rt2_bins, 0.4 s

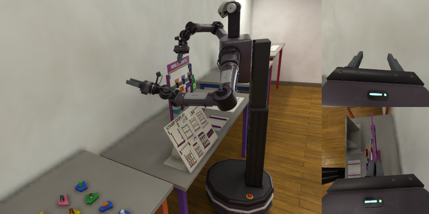R 445 -110 471, 16 54 -82, 96 -29 0, 4. L 604 417 482, 92 14 37, 22 -96 -17, 74. Base. Camera 51 1469 800, 32 -86 -39, -95 -30 -11

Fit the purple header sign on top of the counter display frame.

0 128 128 122 129 130 128 255 128 128 128 128 128 128 84 128 128 128
